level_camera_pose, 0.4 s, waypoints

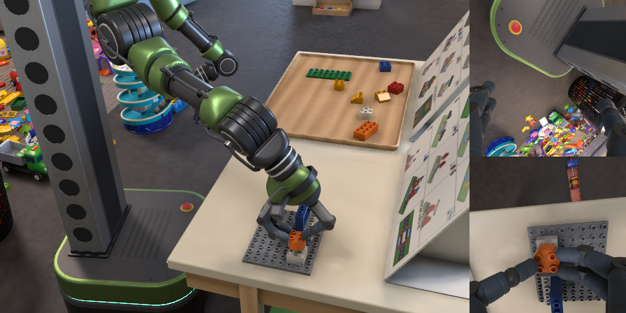R 68 672 734, 4 100 -2, -94 5 33, 19, tips 0 -19 129, 12 17 131, -12 18 131. L -244 885 1593, -50 86 -3, -80 -48 -37, 126, tips 0 75 145, 12 -74 147, -12 -74 147. Base. Camera 1478, -3 56 83, 100 6 0
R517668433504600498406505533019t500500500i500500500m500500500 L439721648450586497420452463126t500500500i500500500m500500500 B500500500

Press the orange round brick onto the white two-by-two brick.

R517670434505600500406505533005t500507496i500494497m500495498
